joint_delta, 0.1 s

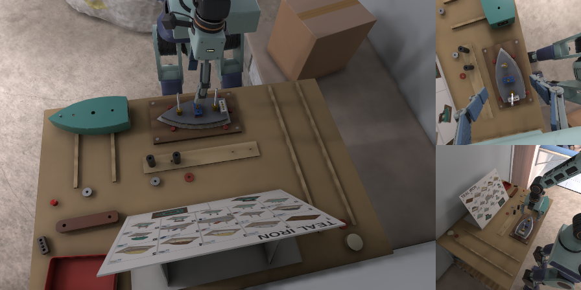R joints -13 2 -20 140 -12 37 93, 317 -72 166, 1 -14 -99, -100 0 -1, 103. Torso joints 383. Base. Camera 795 -154 747, -43 16 -89, 20 98 7

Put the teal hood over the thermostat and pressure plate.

R561502453483528503368515
